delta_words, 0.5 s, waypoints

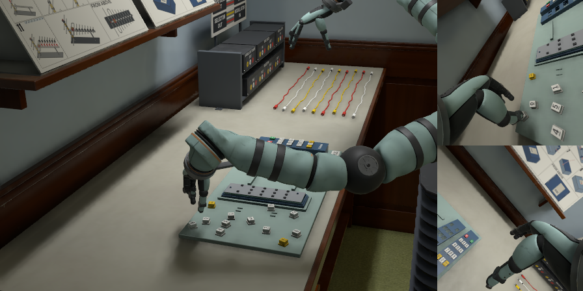R 243 335 1575, 0 100 0, -96 0 30, 81, tips 13 -10 103, 18 89 104, 3 90 105. L -58 566 1100, 0 100 4, 46 3 -89, 15, tips 13 -20 104, 13 -59 105, 5 -37 62. Base. Camera 1429, -1 37 93, 100 2 0

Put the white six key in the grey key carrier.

R right 0 L left 11 down 33 near 8 ccw 3 tipleft 1 close 6t500496501i500504500m500501500 B500500500
